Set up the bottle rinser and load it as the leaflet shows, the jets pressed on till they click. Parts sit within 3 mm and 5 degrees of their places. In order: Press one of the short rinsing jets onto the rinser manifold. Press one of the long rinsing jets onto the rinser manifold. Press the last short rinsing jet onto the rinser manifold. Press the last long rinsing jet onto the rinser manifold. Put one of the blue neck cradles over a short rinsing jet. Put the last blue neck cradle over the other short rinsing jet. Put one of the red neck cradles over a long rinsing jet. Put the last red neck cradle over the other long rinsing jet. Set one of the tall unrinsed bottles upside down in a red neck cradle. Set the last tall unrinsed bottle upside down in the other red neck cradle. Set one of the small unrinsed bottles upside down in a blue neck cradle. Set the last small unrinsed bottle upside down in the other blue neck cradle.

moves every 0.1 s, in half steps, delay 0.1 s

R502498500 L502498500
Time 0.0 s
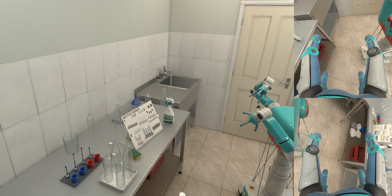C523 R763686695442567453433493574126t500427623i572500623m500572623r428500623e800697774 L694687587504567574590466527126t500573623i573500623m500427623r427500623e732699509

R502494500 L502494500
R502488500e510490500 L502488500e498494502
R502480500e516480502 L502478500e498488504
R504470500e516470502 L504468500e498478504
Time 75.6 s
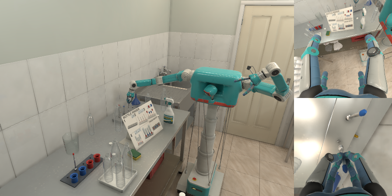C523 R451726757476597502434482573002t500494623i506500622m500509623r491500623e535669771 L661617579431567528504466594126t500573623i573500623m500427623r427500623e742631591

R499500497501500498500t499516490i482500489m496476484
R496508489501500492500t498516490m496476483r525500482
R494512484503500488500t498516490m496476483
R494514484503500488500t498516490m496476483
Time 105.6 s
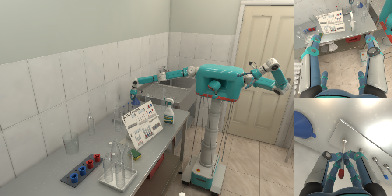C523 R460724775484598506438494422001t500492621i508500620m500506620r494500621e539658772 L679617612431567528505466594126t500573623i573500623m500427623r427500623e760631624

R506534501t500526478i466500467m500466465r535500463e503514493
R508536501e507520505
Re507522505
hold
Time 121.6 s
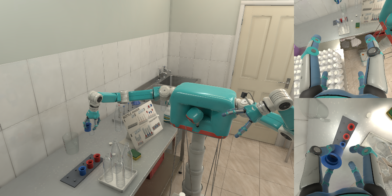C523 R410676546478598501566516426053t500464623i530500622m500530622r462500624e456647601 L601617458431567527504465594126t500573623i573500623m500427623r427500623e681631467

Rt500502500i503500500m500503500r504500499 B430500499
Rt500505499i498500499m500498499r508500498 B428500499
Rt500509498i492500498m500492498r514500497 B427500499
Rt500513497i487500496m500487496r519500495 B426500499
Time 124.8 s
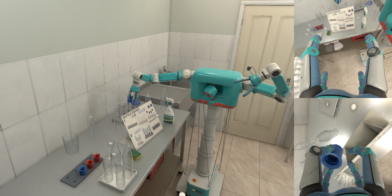C523 R469676664478598501565515426048t500464623i526500621m500526621r463500623e517647722 L659617574431567528505466594126t500573623i573500623m500427623r427500623e740631585

R490510535500502500500t500503500i505500501m500505501r504499499
R482520562499504497500r504499499
R475528585499506497500t500503499r504499499
R469536598499506497500t500505499i498500500m500499500r507499499
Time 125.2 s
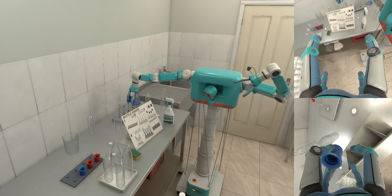C523 R466680673479598501564515424055t500463624i533500623m500532623r462500623e517647727 L659617574431567528505465594126t500573623i573500623m500427623r427500623e740631585

R468538601499506497500t500507498i494500499m500495499r511499498
R468540601t500509498i491500498m500491498r515499497
R468540601498504499500i494500498m500493498r514499497
R468542601499506497500t500506499i499500500m500499500r510499498
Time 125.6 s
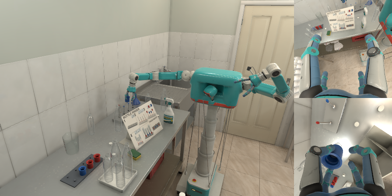C523 R460687692480598502562513422050t500465623i528500622m500528622r463500623e519647743 L659617574431567528505466594126t500573623i573500623m500427623r427500623e740631585

R468544600499506497500t500505499i504500501m500504501r508499498
R469548598t500503499i506500501m500506501r506499498
R470550596500504500500i506500501m500505501r505499499
R472554592501506498500t500503500m500504501r504499500
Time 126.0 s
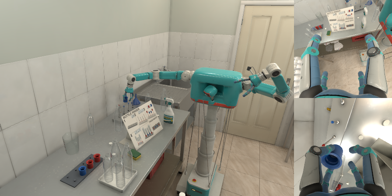C523 R454697713482598501559512420051t500464623i528500622m500529622r463500623e522648754 L659617574431567528505466594126t500573623i573500623m500427623r427500623e740631585

R472558586499506497500t500505499i500500501m500501500r507499499
R478554567t500509498i494500498m500494498r513499497
R488548543500504500500t500510497i491500497m500491497r516499496
R495530522t500509498i494500498m500494499r514499497
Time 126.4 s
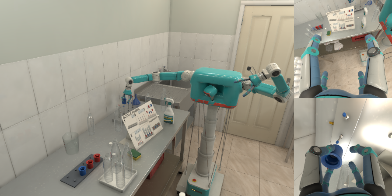C523 R448709730484599501557510418052t500464623i530500622m500530622r463500623e524652756 L659617574431567528505466594126t500573623i573500623m500427623r427500623e740631585

Rt500506499i500500501m500500501r511499498
Rt500504500i504500502m500504502r509499499
R500496500t500503500i506500502m500506502r507499499
Rt500503500i506500501m500506501r505499499
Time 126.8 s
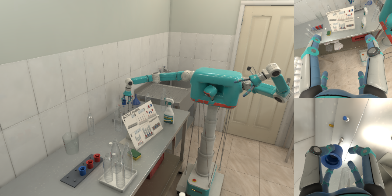C523 R447714733483599502556511418050t500464623i527500622m500527622r463500623e524654756 L659617574431567528505466594126t500573623i573500623m500427623r427500623e740631585

R498506504499500497500t500503499m500505500r504499499
R496518505494500493500t500503499i504500500m500504500r503499499
R497536503493500495500i502500500m500502500r504499499
R499552502t500507499i496500499m500496499r510499498
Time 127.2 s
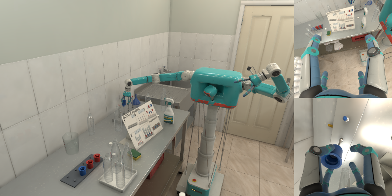C523 R446716734486599499556507417056t500464623i533500622m500533622r462500623e523656753 L659617574431567528505466594126t500573623i573500623m500427623r427500623e740631585

R499562502t500510498i490500498m500490498r516499497
R500566500500500500500t500513497i486500496m500486496r520499495
R500562500t500511498i492500498m500491498r517499496
R500550500t500508498i501500500m500500501r512499497
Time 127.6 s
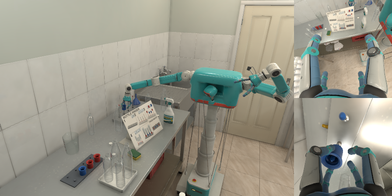C523 R446730734487599499556506417044t500465623i522500620m500523620r464500623e523662747 L659617574431567528505466594126t500573623i573500623m500427623r427500623e740631585

R501536503t500506499i506500502m500506502r509499498
R501528503t500504499i508500502m500508502r507499499
R499522502t500503499i507500502m500507501r506499499
R500520500i506500501m500506501r505499499
